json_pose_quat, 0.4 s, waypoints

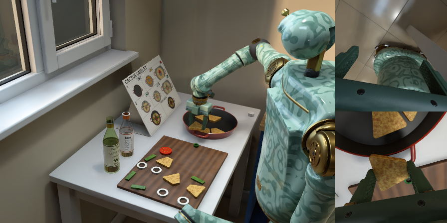R 323 -521 844, 0 0 -100, -88 47 0, 55. L 377 165 709, 0 0 -100, 0 -100 0, 110. Base. Camera 442 931 1662, 1 -89 -46, -100 -4 4
{"right": {"position": [0.323, -0.521, 0.844], "rotation": [0.001, 0.515, -0.857, 0.001], "gripper": 0.055}, "left": {"position": [0.377, 0.165, 0.709], "rotation": [0.000, 1.000, 0.000, 0.000], "gripper": 0.110}, "base": [0.000, 0.000, 0.000]}

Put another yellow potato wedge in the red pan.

{"right": {"position": [0.319, -0.643, 0.826], "rotation": [0.001, 0.551, -0.834, 0.004], "gripper": 0.052}}
